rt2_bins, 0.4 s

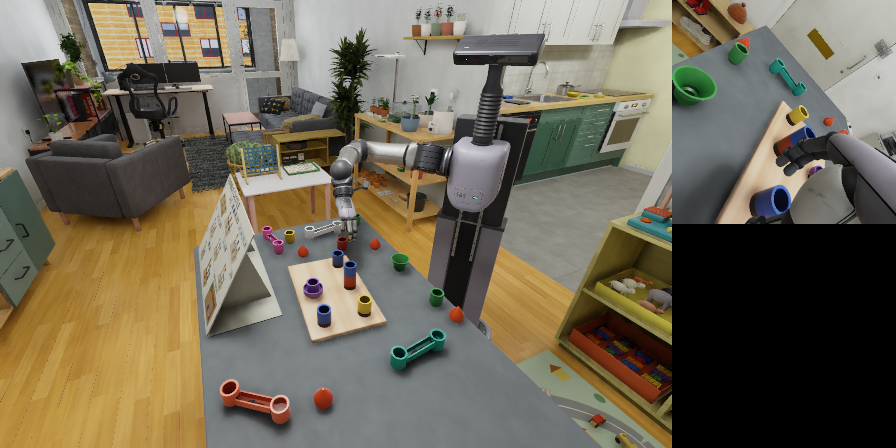R 411 -297 110, 2 1 -100, 77 64 2, 52, tips 13 7 104, 20 71 105, 6 71 105, -8 34 55. Base. Camera 1173 123 636, -74 -46 -49, -52 85 0

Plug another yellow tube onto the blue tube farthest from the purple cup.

0 68 93 108 128 128 128 90 128 128 128 128 128 128 128 128 128 128 128 128 128 128 128
